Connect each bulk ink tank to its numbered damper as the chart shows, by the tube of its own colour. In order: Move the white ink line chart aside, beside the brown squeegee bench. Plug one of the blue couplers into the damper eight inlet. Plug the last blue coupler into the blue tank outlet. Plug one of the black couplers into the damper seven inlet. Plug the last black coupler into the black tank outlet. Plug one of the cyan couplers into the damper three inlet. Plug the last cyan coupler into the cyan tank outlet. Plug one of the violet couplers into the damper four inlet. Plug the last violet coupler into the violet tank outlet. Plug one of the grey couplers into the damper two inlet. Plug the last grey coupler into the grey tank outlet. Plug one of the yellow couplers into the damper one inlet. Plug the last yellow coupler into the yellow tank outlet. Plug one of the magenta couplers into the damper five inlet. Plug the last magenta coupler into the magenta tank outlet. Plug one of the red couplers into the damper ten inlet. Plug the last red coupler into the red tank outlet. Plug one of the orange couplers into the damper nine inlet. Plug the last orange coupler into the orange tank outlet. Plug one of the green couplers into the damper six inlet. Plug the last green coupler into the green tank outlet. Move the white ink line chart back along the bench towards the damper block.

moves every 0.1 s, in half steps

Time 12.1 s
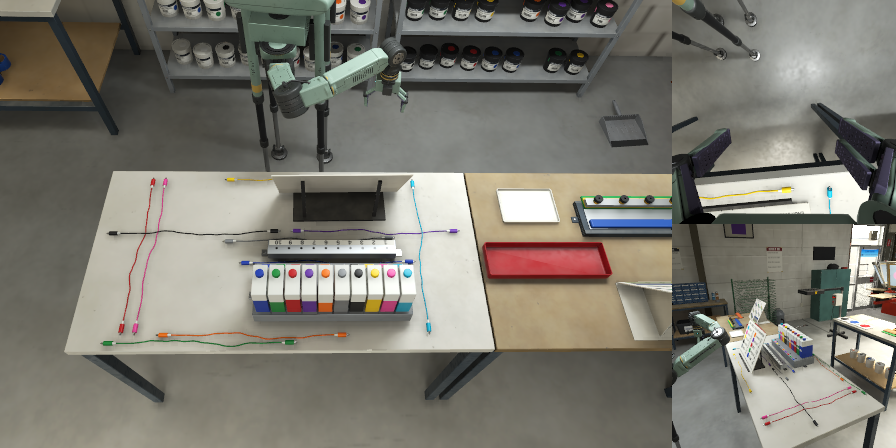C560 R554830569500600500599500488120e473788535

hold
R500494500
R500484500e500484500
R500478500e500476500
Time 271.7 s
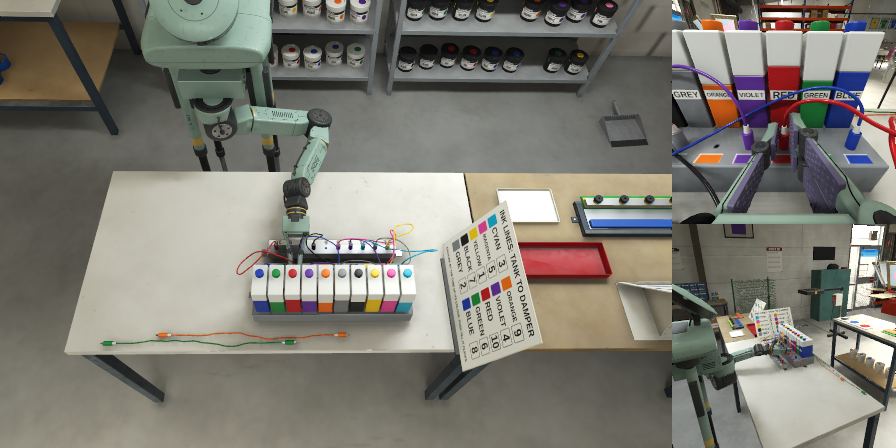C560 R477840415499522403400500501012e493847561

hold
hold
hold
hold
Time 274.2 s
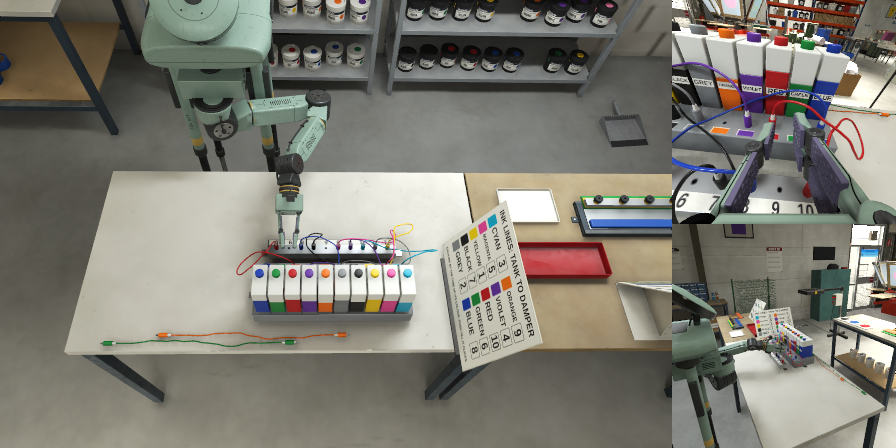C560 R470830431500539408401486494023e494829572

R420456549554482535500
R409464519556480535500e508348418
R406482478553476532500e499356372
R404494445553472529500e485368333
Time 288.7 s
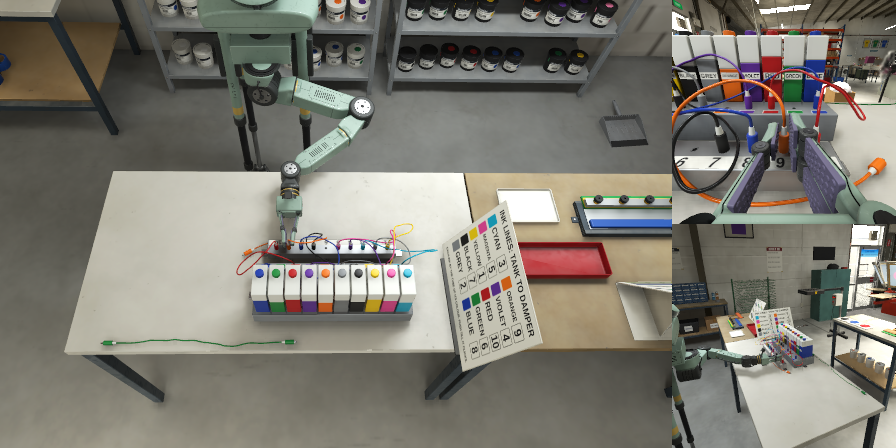C560 R470846439500510401400500500012e533835565

R500494503
hold
hold
R500498500
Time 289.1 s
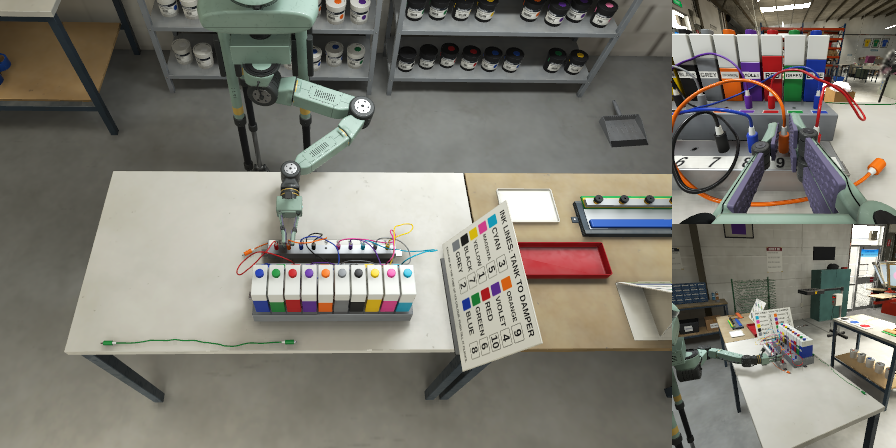C560 R470846439500511401400500500012e533834565

hold
hold
hold
R500500500
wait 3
R500500500500500500512
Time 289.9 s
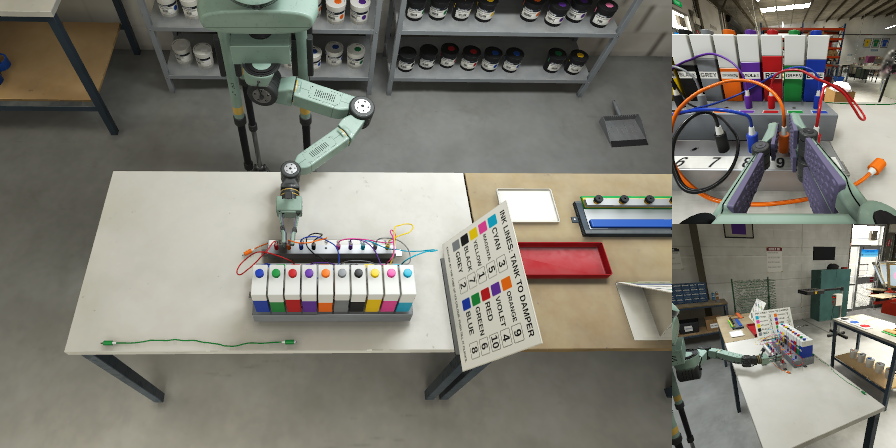C560 R470846439500511401400500500012e533834565

hold
hold
hold
hold
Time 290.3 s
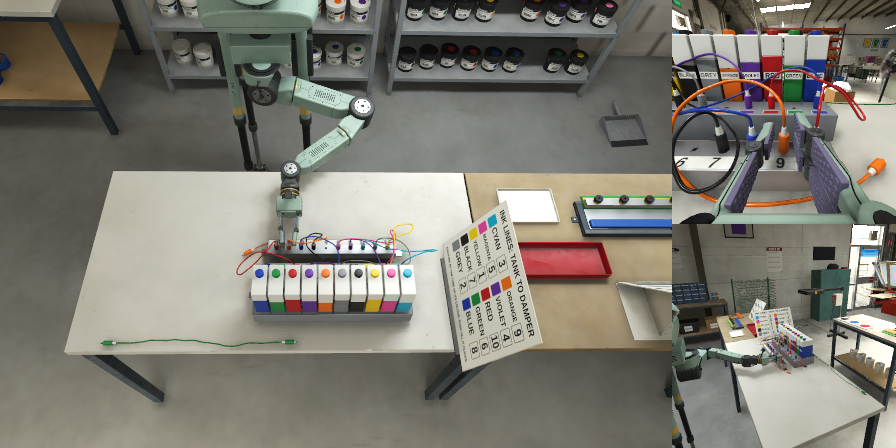C560 R470846439500511401400500500024e533834565

R500496514500500503500
R498490530503500507500
R496484551516494523500
R491480569530488545500
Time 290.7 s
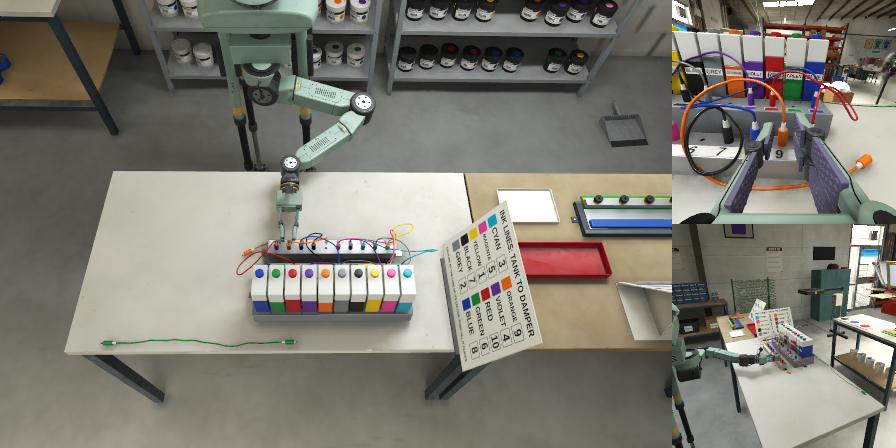C560 R470844445500515401400491498024e534831569

R479472568540480565500
R468468553549470576500
R454466531553460581500
R442468506556450581500
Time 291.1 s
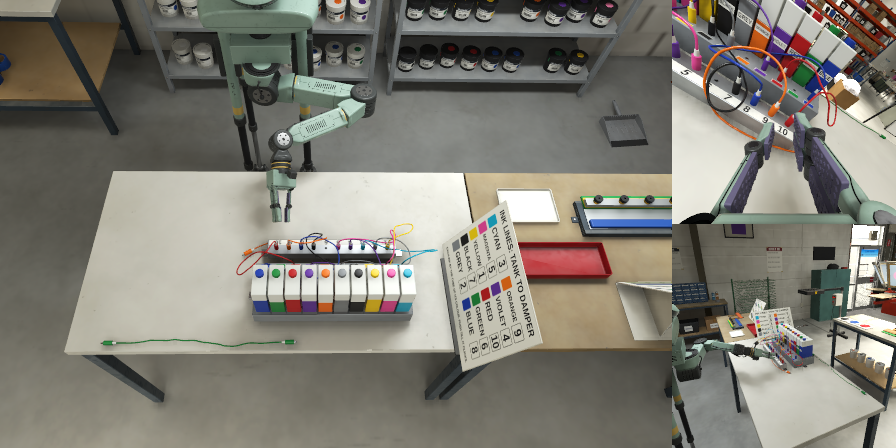C560 R464837456503548412421448469024e533820564

R438474481557438576500e445450352
R436482463555430568500e426452348
R438486452552422561500e410458357
R442492447552418551500e398464370
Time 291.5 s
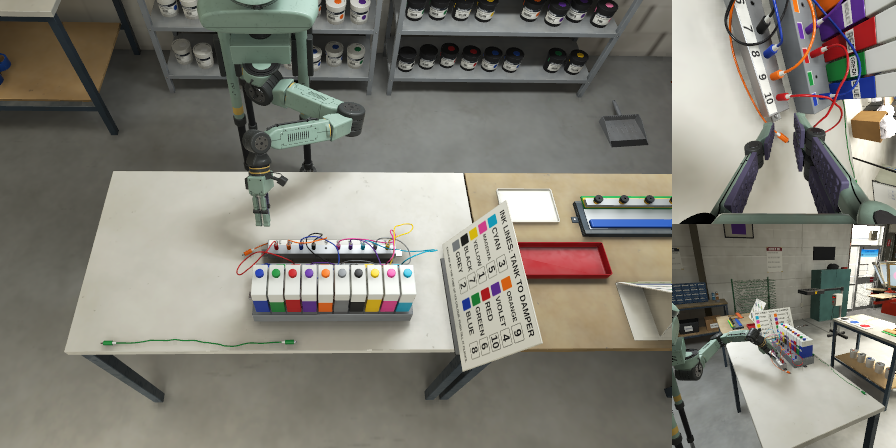C560 R451833449506581442483444419024e519811533

R443502448547416540500e395454392
R448512452543418530500e399448417
R463518462533434518500e419468441
R480522476520460509500e451490466
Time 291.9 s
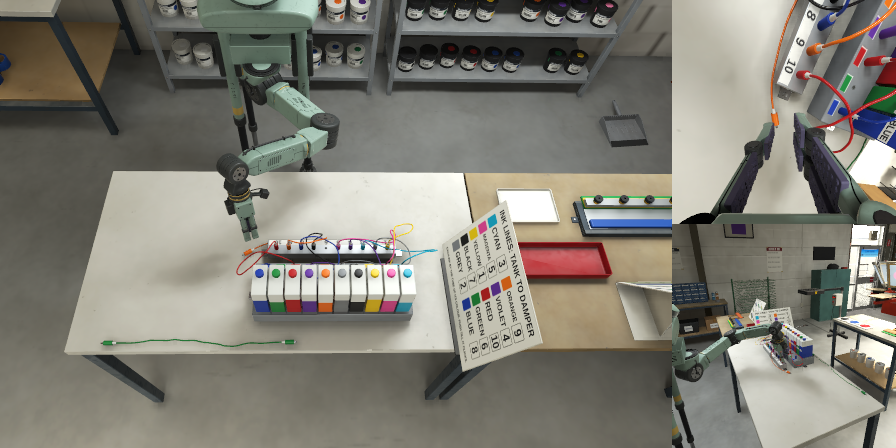C560 R440835440509597477543475413024e497802513

R492520487508480503500e479492488
R499510494502492501500
hold
hold
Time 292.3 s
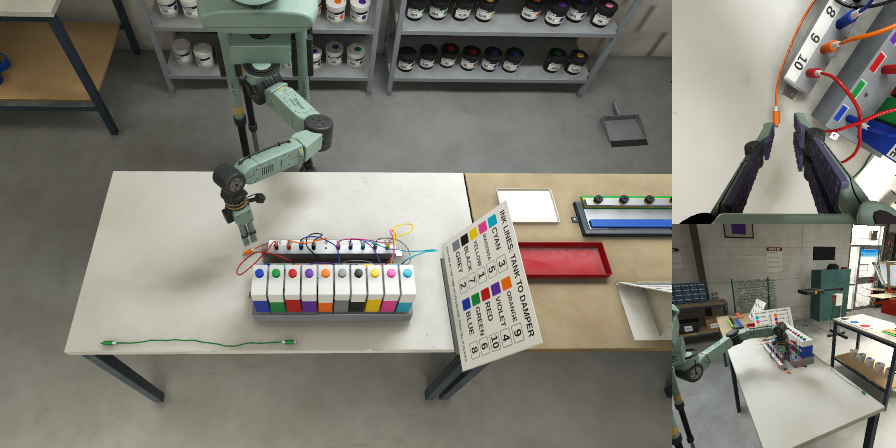C560 R439837438509598482551480417024e494801512

R500504500
R493520503498498499500
R489540505500496500500
R490554503
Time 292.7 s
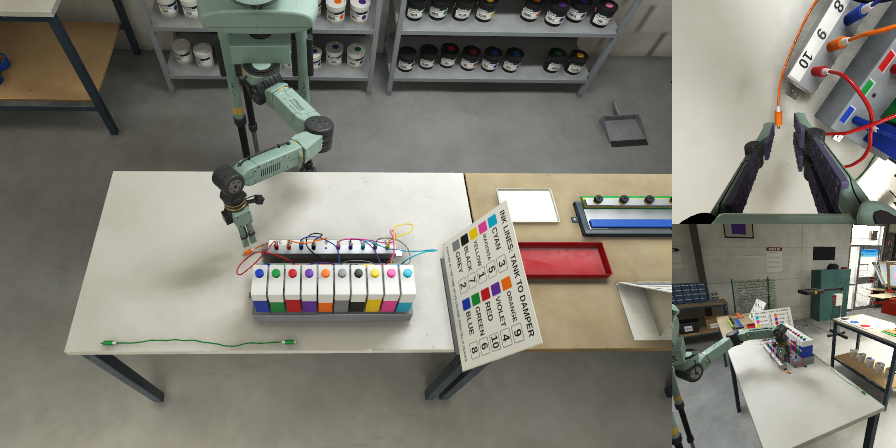C560 R438842439509598481553479417024e495803511

R499558502e510524502
R507550500
R513540499
R510532500
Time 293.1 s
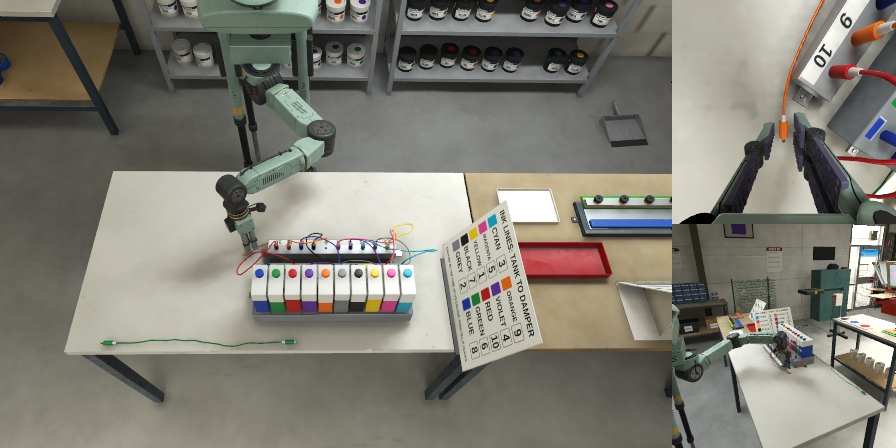C560 R438852439509598482553480418024e497808512

R506526502
R502520501
R500514500
R500508500
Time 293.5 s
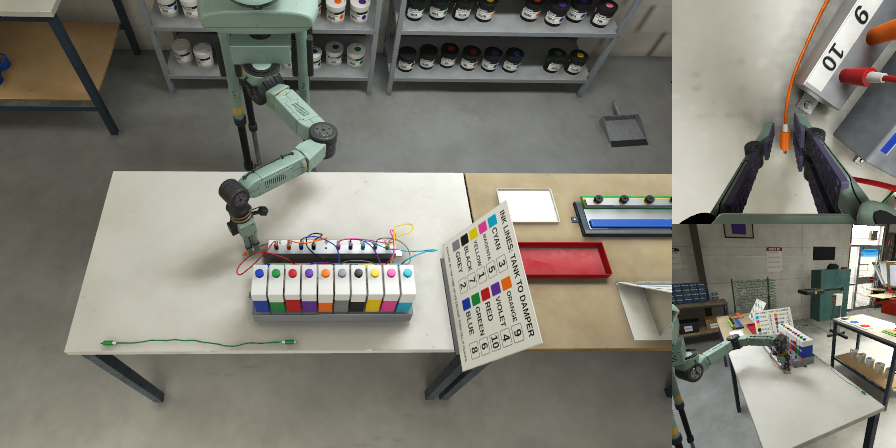C560 R439857439509598482553480418024e498811512

hold
hold
R500502500500500500476
hold
hold
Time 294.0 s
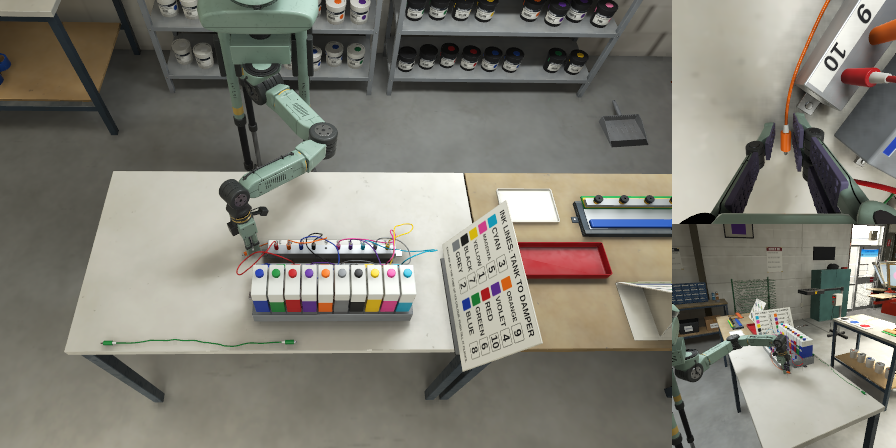C560 R439857439509598482553480418019e498811512

hold
hold
hold
hold
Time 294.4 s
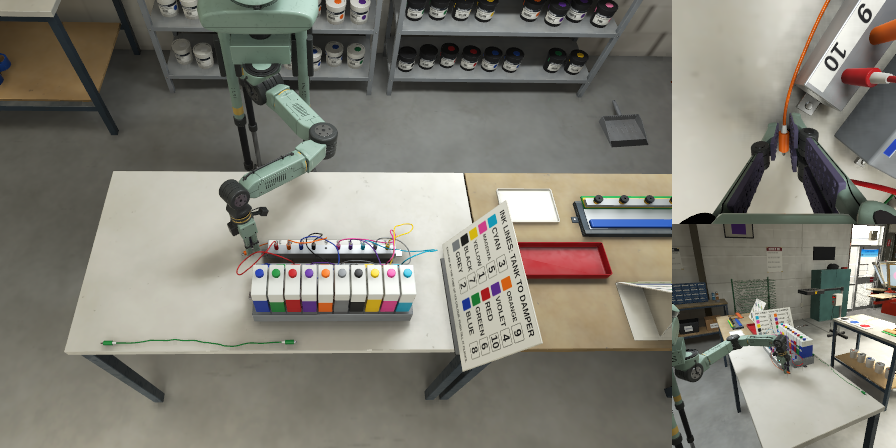C560 R439858439509598482553480418013e498811512

hold
hold
hold
R503490500497502500500
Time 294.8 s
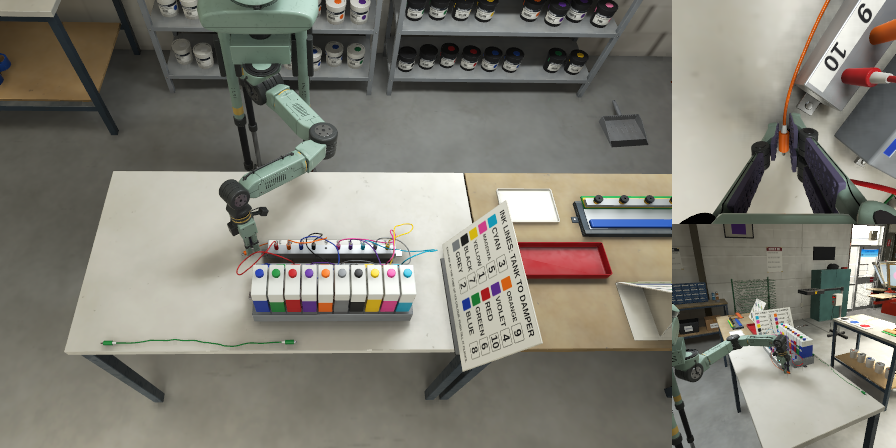C560 R439858439509598482553480418012e498811512

R507472497494506498500
R515446496486518495500
R526420498474536492500e540464538
R537406506460552487500e566460566
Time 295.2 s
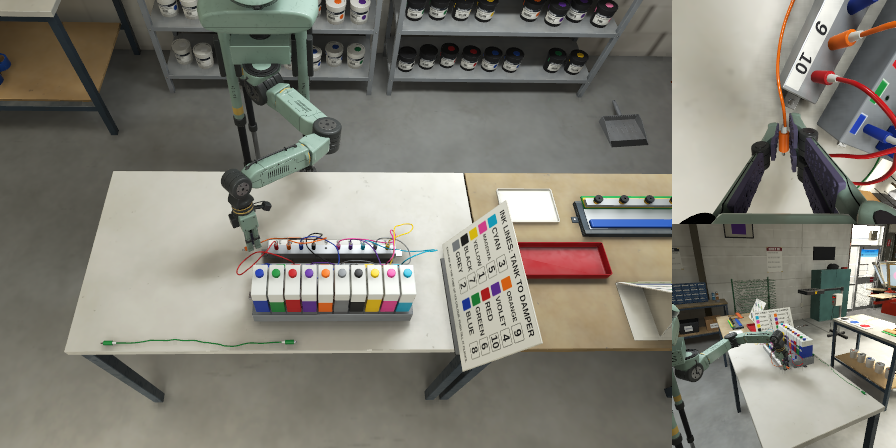C560 R442847438509595470540469414012e503807516

R545406519450562477500
R557414530444564468500
R565426536444560461500
R578438532443554455500
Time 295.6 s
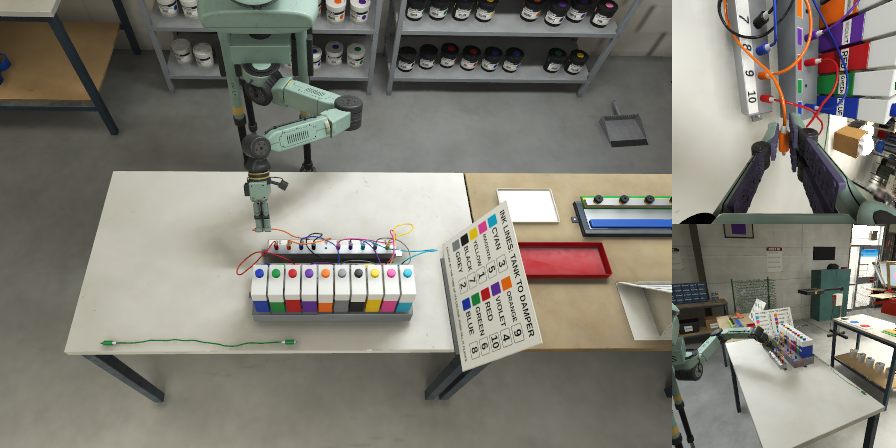C560 R454828444505573432489433427012e522804539

R587450522444548451500e573532644
R596462509444542444500
R603470496445536439500
R605482476452532432500
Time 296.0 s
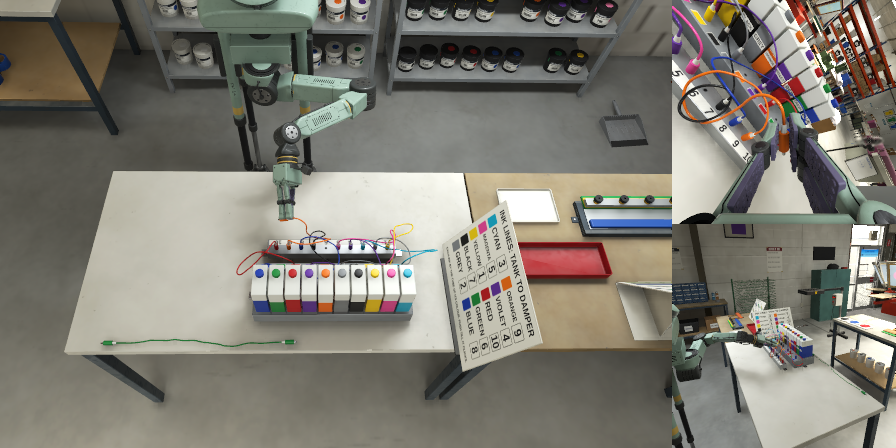C560 R474819447501537407441426469012e534813568

R602496452464526426500
R590510427479522422500
R575522406491520418500
R557536398498516426500
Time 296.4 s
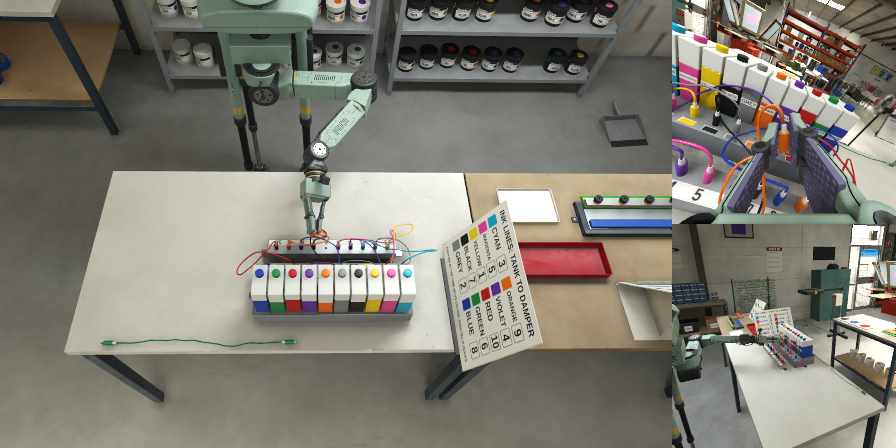C560 R494820432499520402405468495012e535811573

R540550401500510441500
R526554418499506460500
R513546443499502480500
R505530469
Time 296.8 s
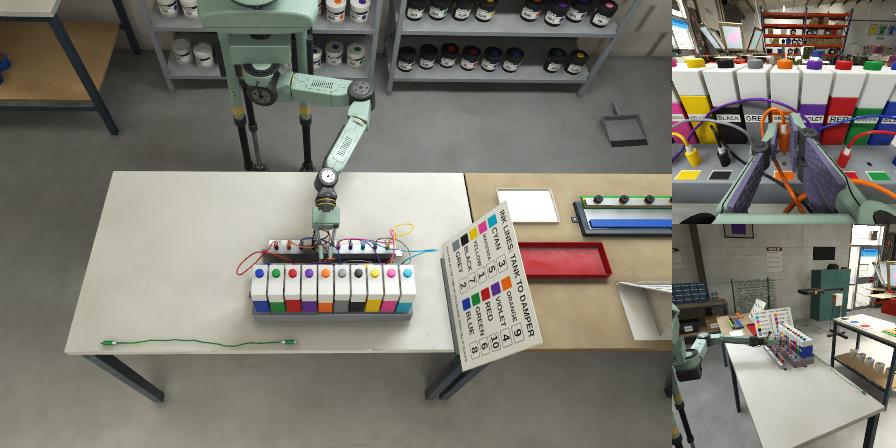C560 R500830416499519402400500501012e532811560

hold
R500504497500500500500
hold
hold
hold
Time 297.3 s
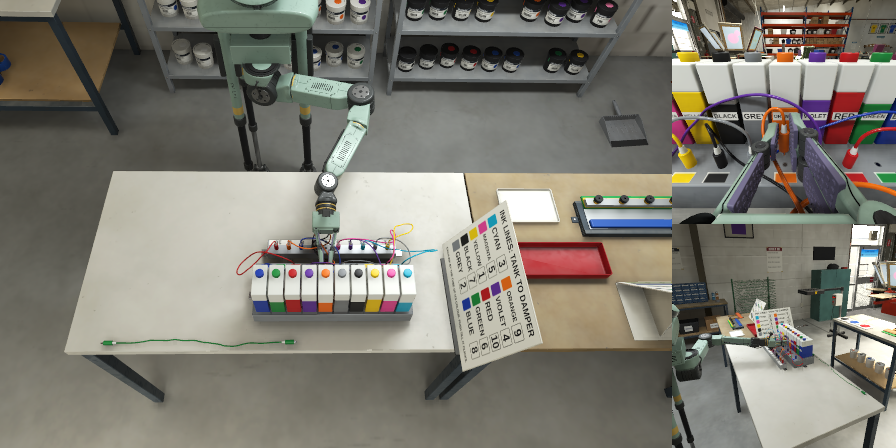C560 R500832414500519402400500501012e532813559

R498512496
R497524498
R497526498
R500520500
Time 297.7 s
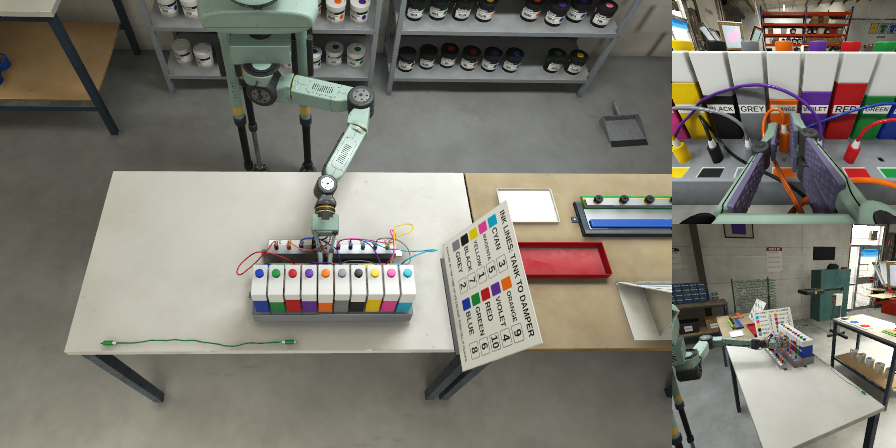C560 R500836414500519402400500501012e532816558

R500516500
R502516501
R500516507
R501520516503500500500
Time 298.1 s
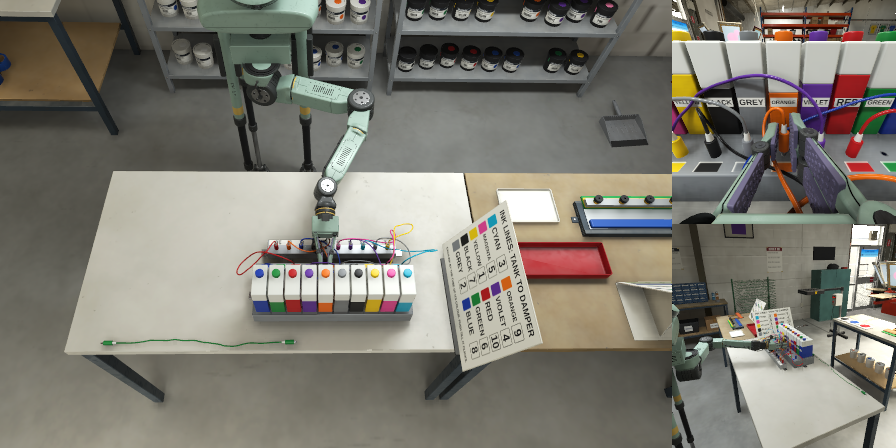C560 R500838414499518402400500501012e532820558

R500526514
R501532508509498501500
R502544501513498502500
R501556496516500501500
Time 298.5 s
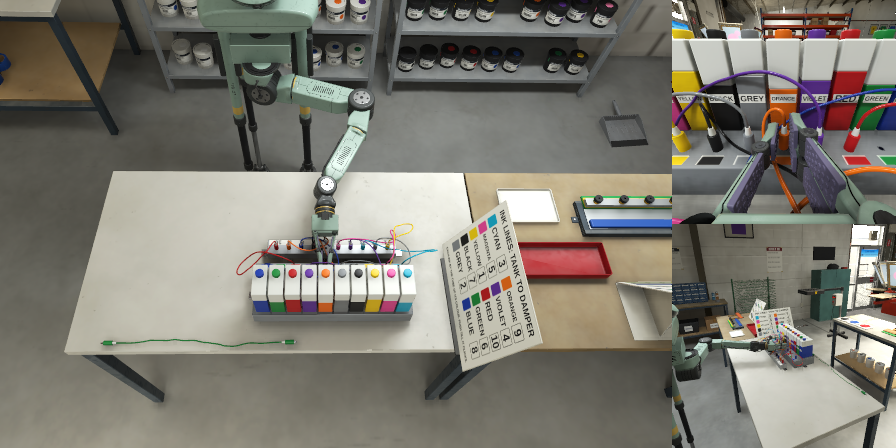C560 R500839416500519402400500500012e532820559

R502556494
R502552494
R501530498507498500500
R500510500502498501500
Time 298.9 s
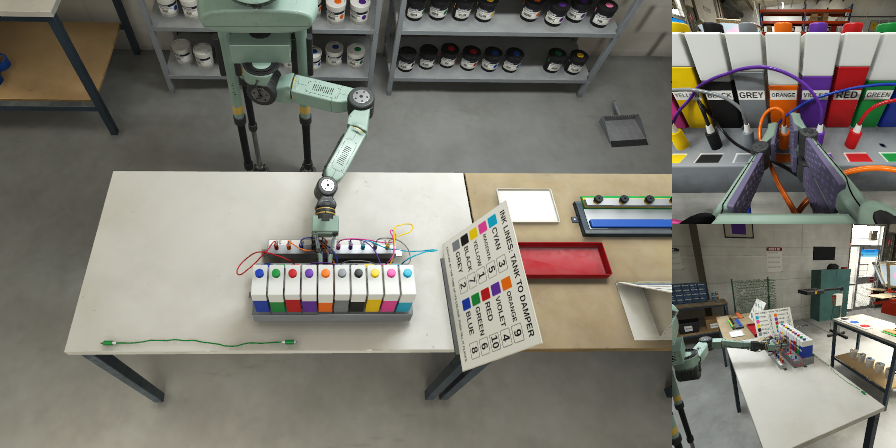C560 R500840415499520402400501501012e532819559

R500500500500498500500
R500494500
R500492500
R500492500497500500500
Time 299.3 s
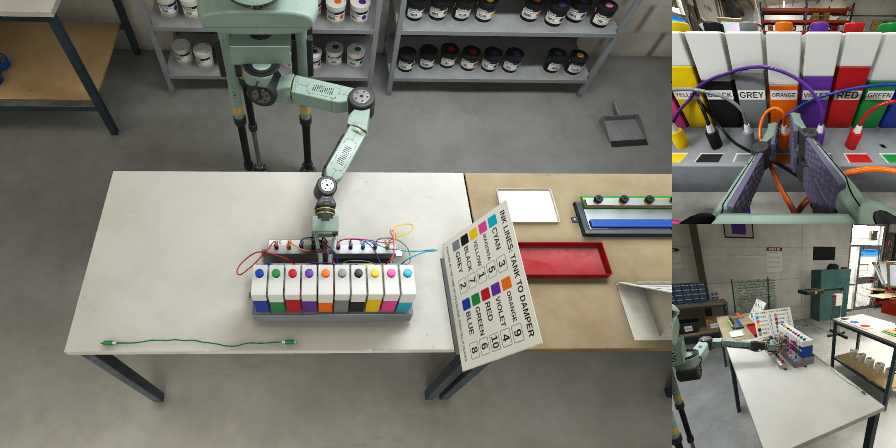C560 R500840415500521402400500500012e532817559

hold
hold
R500498500500500500500
hold
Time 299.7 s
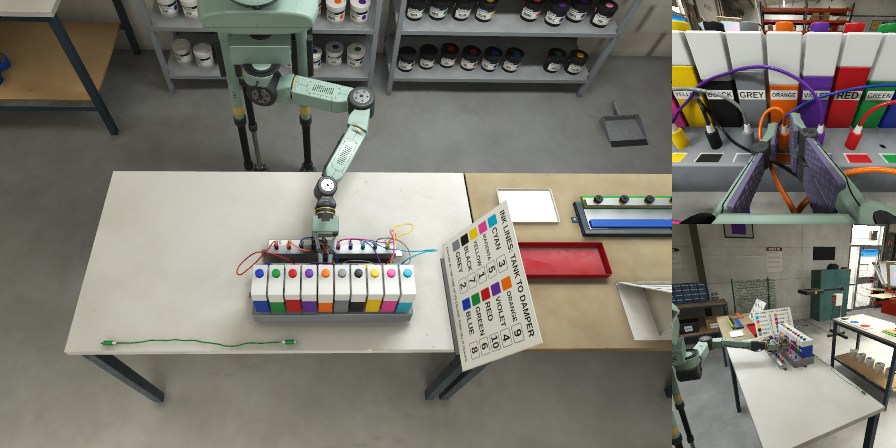C560 R500840415499522402400500501012e532817559

hold
hold
R500500500500500500500
hold
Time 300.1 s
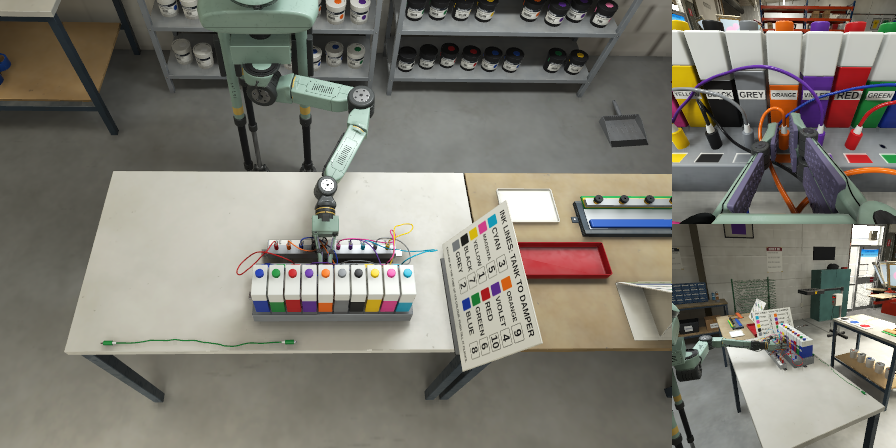C560 R500840415499522403400500501012e532816559

hold
hold
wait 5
R500500500500500500511
hold
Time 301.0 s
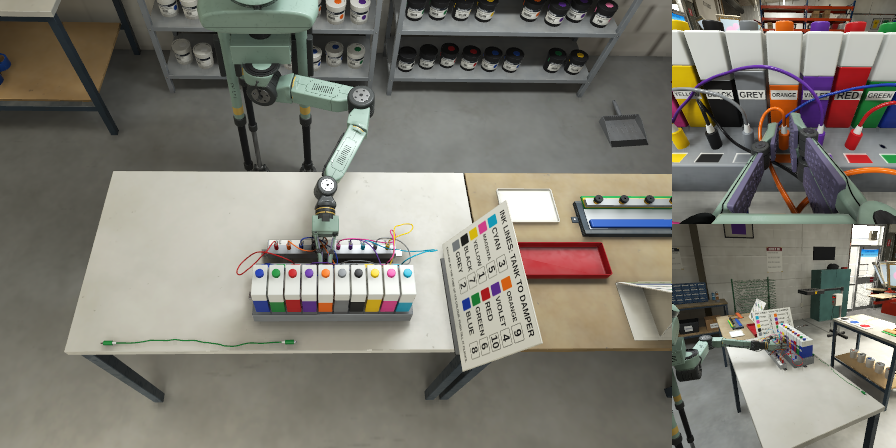C560 R500840415499522403400500501014e532816559

hold
hold
R499498509497500500500
R497488525496498502500
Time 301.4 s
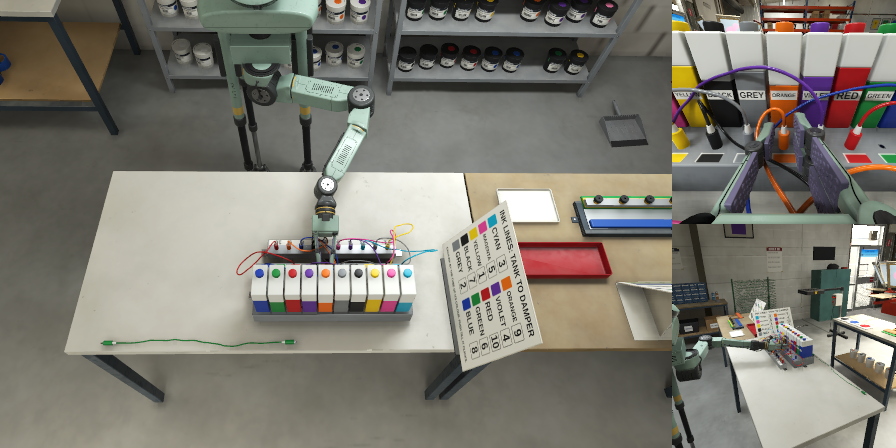C560 R500840416499522402400499501023e532817560

R491474545502496511500
R477460567512494525500
R462452583523490540500
R444450583532484552500
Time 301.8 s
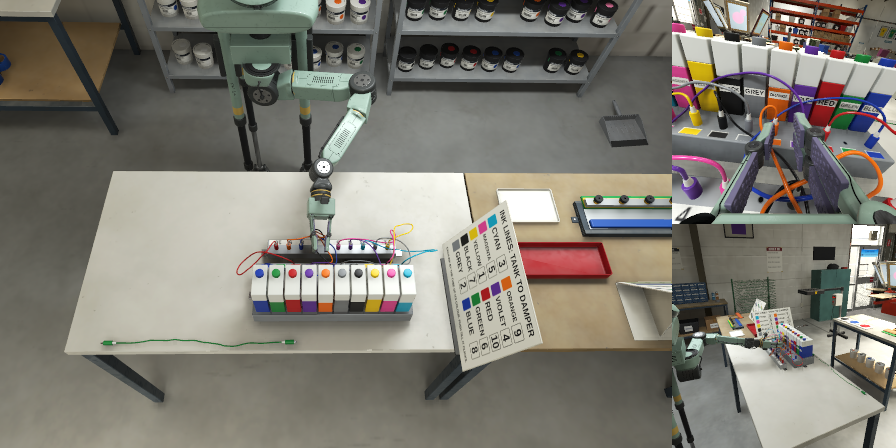C560 R495832429500529404402482495023e533805569

R424450574538478561500e475392522
R406460554540474562500e481450485
R393474535542470561500e484488440
R383494511542466559500
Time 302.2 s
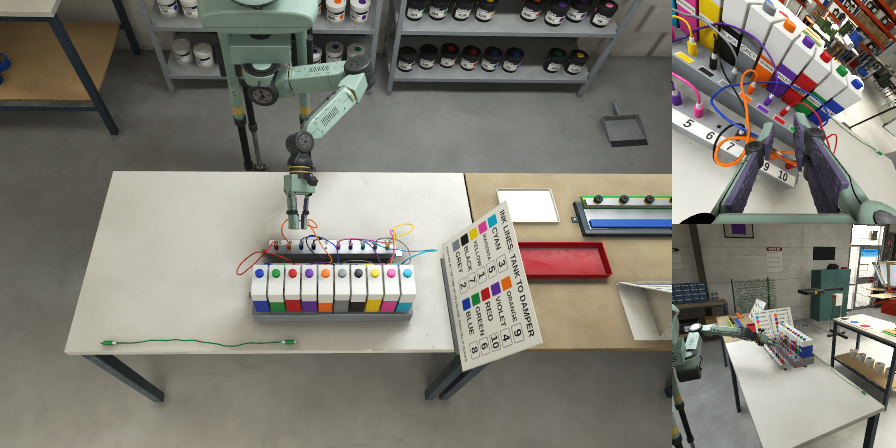C560 R477823442498555416422447467023e529792567

R378506490540460555500e462504373
R376514479541456553500e445508359
R380522472542454549500e428494366
R381522471539452542500e412482378
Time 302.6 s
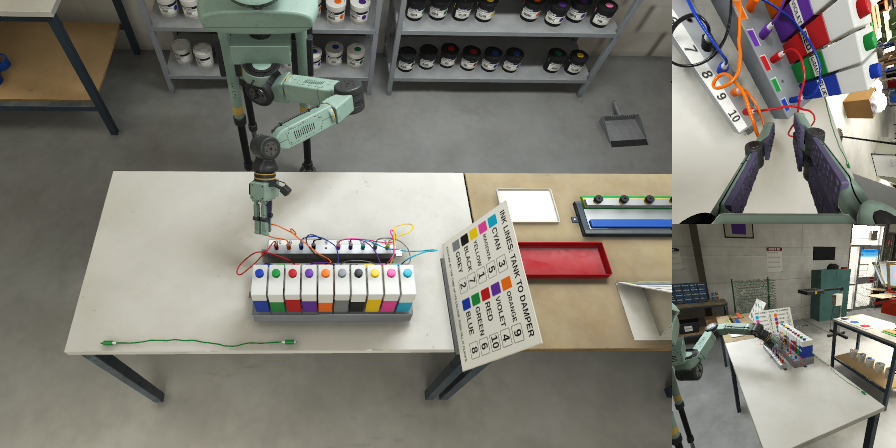C560 R451826438496577436463439430023e518791539

R380520472539454535500e402488385
R381520471539462528500e394496394
R383520472539472518500e384500404
R380520472538486509500e372506411
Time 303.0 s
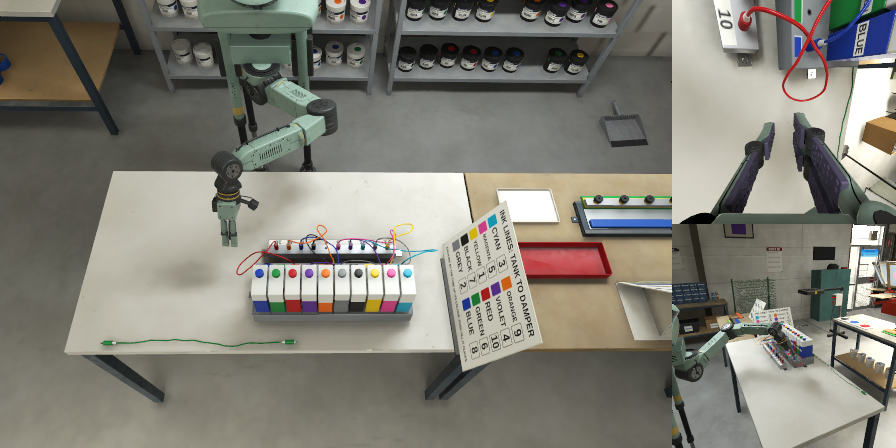C560 R425831432494592460498460408023e494790515

R381520471537496504500e364514422
R380520470537500504500e347522429
R389518471532502503500e344524447
R404516477526502501500e350522466
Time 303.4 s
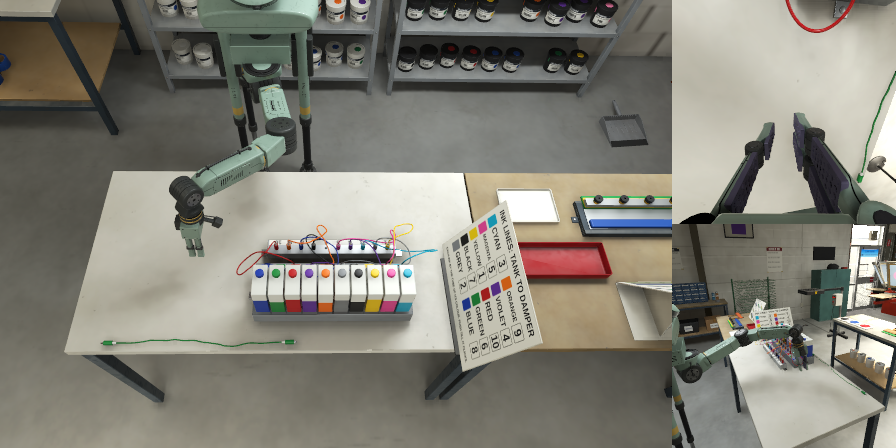C560 R399835425492599487500487401023e462794500

R416514478522502500500
R434512483514502500500
R451508486507500500500
R475502490
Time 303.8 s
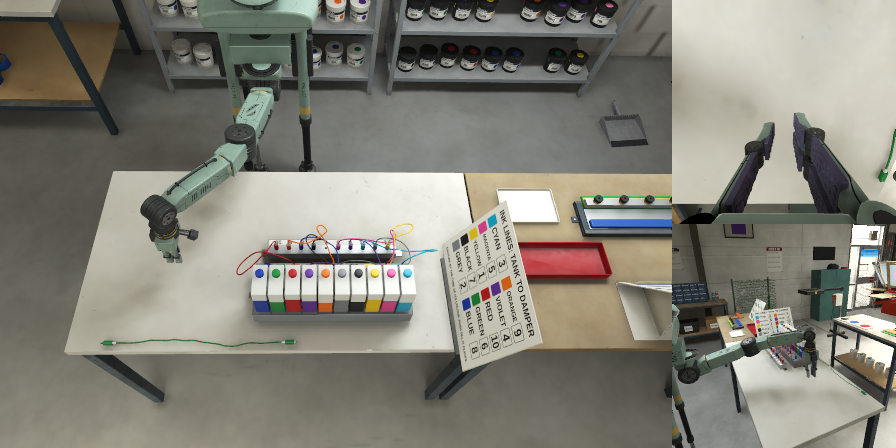C560 R384838422492600501499500400023e432798499

hold
hold
R502500497500500500500
hold
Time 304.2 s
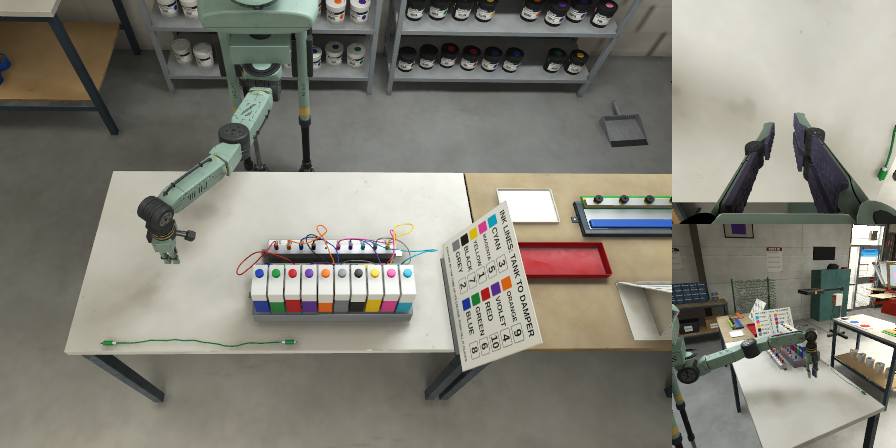C560 R383838422492600500499500400023e429798499

hold
hold
B504497500
B512492500
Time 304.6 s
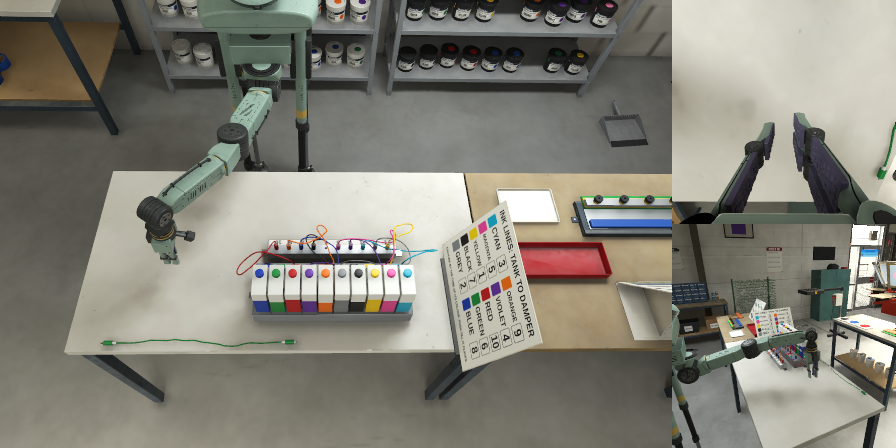C560 R383837421492600500499500400023e428798499

B522485500
B531478500
B540472500
B546468499
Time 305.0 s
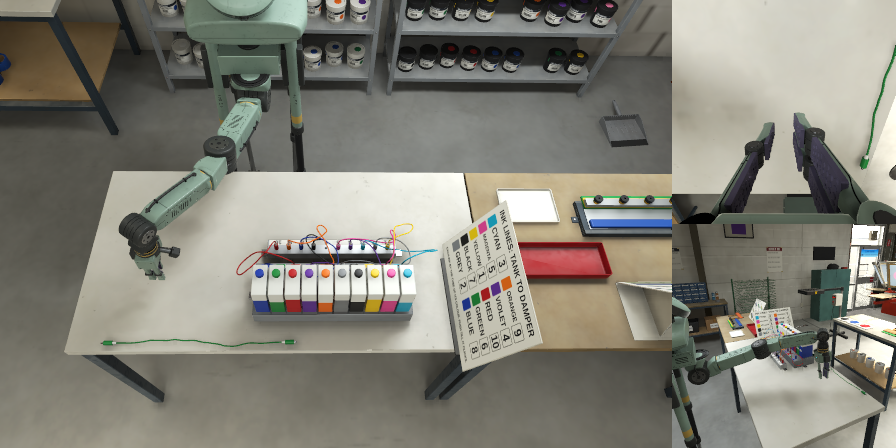C560 R373837406492600500499500400023e420798486

B550465499
R500502500 B552463500
B552463500
B551465499
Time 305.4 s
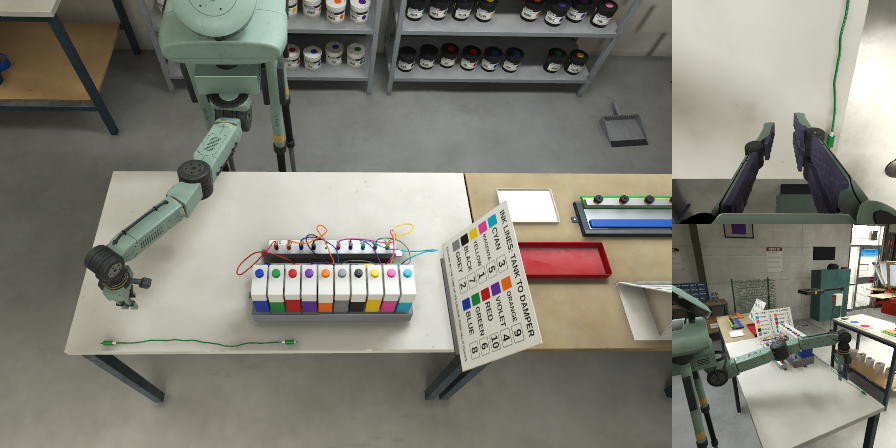C560 R356838383492600500499500400023e404798463

B547467499
B543470500
B536475500
B527481500
